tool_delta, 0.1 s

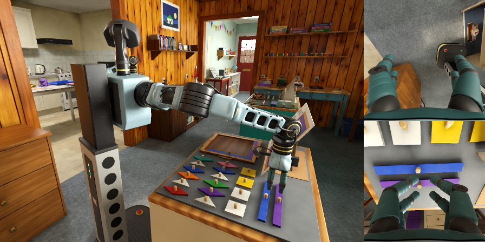R 334 432 587, 1 100 1, 49 -1 87, 20, tips 19 -18 131, 19 18 131, -19 18 131, -19 -18 131. L -360 243 1488, 0 100 0, 68 0 -74, 112, tips 19 66 131, 19 -66 131, -19 -66 131, -19 66 131. Base. Camera 504, 0 31 95, 100 0 0

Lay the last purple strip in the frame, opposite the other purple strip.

R468488505501500500499i500500500m500500500r500500500 L500500500 B500500500
